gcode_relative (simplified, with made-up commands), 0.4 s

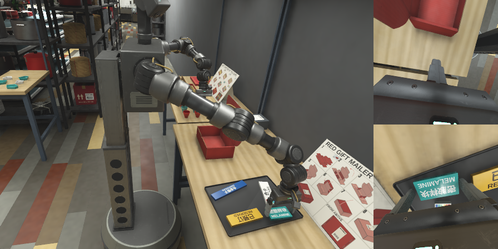R 616 -506 21, 0 0 -100, -100 -4 0, 110. L 428 266 163, 1 -34 -94, -100 -3 0, 0. Base. Camera 77 -1100 787, 15 86 -48, 99 -14 6

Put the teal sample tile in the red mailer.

T1 G91 G1 X-0.5 Y0.6 Z-0.7 A0.0 B0.0 C0.0 S70.0
